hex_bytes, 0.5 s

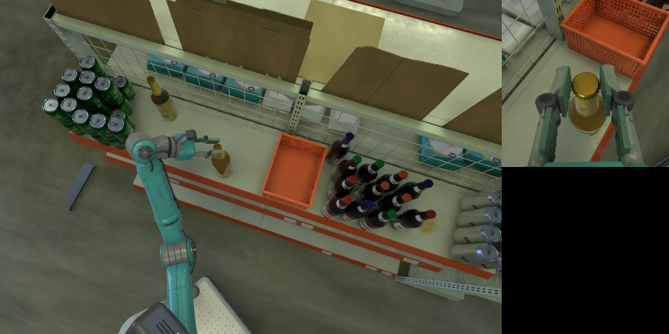R -112 943 345, 83 52 20, 24 0 -97, 28. Camera 2171, 0 96 28, 100 0 0

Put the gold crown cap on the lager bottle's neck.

801801801800800800812
